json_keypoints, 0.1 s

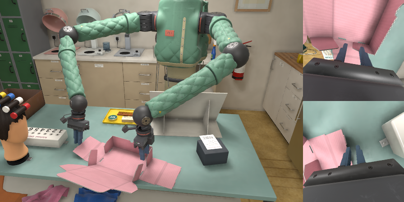R 872 -365 919, 30 2 -95, -14 -99 -6, 16. L 906 24 959, -1 1 -100, -99 11 1, 37. Base. Camera 1652 297 1638, -85 -27 -45, -30 95 0
{"right": {"points": [835.7, -367.2, 1033.6, 874.8, -347.2, 920.5, 869.6, -383.0, 918.2]}, "left": {"points": [907.3, 22.6, 1078.6, 877.3, 26.9, 959.1, 934.0, 20.7, 958.3]}, "base": [0.0, 0.0, 0.000]}

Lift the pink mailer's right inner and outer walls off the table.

{"right": {"points": [837.3, -372.8, 1044.8, 876.7, -333.0, 936.4, 872.7, -376.3, 928.1]}, "left": {"points": [905.0, 23.4, 1069.1, 877.0, 26.5, 949.1, 933.4, 20.5, 949.1]}}
